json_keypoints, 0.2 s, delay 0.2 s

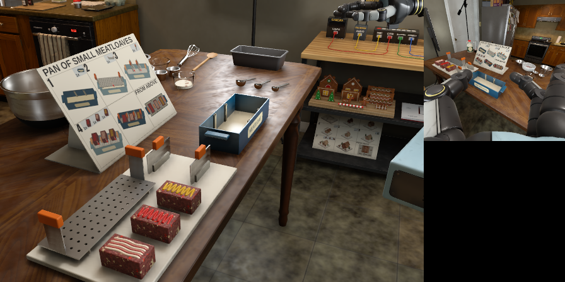R 504 -286 349, 67 74 -8, 75 -67 3, 78, tips 0 -58 176, 30 121 160, 0 43 178, -30 121 160. Camera 4 905 562, 59 -66 -46, -75 -66 0
{"arm": {"points": [424.3, -374.7, 358.7, 467.9, -253.2, 347.4, 540.6, -318.3, 350.1], "thumb": [0.0, -58.3, 176.0], "index": [30.3, 120.8, 160.5], "middle": [0.0, 42.7, 177.8], "ring": [-30.3, 120.8, 160.5]}}

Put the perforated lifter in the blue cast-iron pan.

{"arm": {"points": [451.3, -359.9, 354.1, 503.8, -247.0, 340.9, 557.4, -294.8, 340.7], "thumb": [0.0, -43.3, 176.0], "index": [30.3, 124.7, 156.7], "middle": [0.0, 31.7, 177.8], "ring": [-30.3, 124.7, 156.7]}}
